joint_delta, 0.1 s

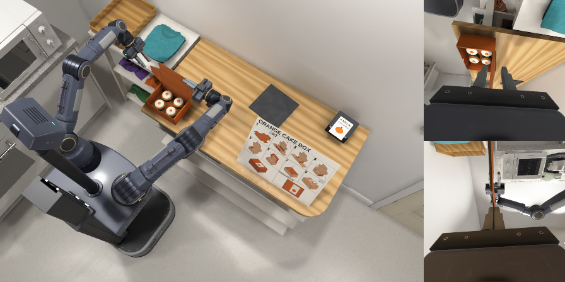R joints 12 60 5 56 66 89 60, 626 -81 251, -1 100 4, -100 -1 -6, 1. L joints -8 50 -29 54 36 83 76, 621 177 199, 3 -57 -82, 100 6 -1, 30. Torso joints 571. Base. Camera -35 -704 1671, 31 22 -93, 57 -82 0

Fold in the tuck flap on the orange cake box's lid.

R500499500502498499490499 B500500500
